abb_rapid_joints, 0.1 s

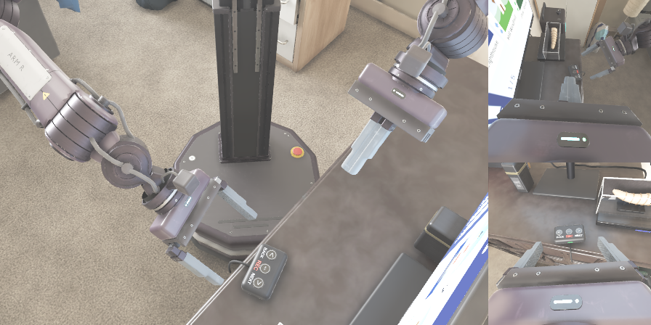R joints 50 50 -64 97 -39 -1 -122, 571 -71 976, 39 68 -62, 87 -49 0, 110. L joints -49 125 47 121 -25 2 -72, 537 96 1138, 49 -55 -67, -74 -67 0, 0. Torso joints 802. Camera 874 -75 1672, -55 4 -84, 7 100 0
T_ROB_R: MoveAbsJ [50.0,49.8,-63.9,97.1,-39.0,-1.4,-121.8], vmax, fine, tool0;
T_ROB_R: g_MoveTo 110.0;
T_ROB_L: MoveAbsJ [-49.3,124.8,46.7,121.0,-25.1,1.6,-71.6], vmax, fine, tool0;
T_ROB_L: g_MoveTo 0.0;
Set_torso [801.6];

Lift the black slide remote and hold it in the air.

T_ROB_R: MoveAbsJ [50.0,49.6,-63.9,97.1,-38.9,-1.5,-121.9], vmax, fine, tool0;
T_ROB_L: MoveAbsJ [-49.2,124.7,46.7,121.1,-25.2,1.6,-71.5], vmax, fine, tool0;
T_ROB_L: g_MoveTo 0.4;
